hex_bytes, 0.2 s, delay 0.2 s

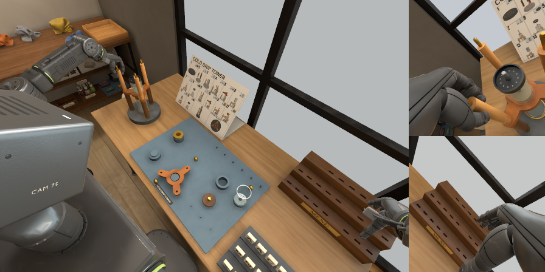R 426 484 129, 0 100 0, 66 0 75, 81, tips 13 -10 103, 18 89 104, 3 90 105, -11 90 102, -24 88 86. L -399 546 813, 0 100 0, -44 0 -90, 13, tips 13 -25 104, 20 -50 105, 5 -51 106, -8 -36 47, -18 -35 43. Base. Camera 820, 2 78 62, 100 -3 0

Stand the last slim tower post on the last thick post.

7FC7FF8018008008000008008008008008008008008008008008008008008008008097FB802800800800FFF80C802808800800800800800800800800800800800800800800800
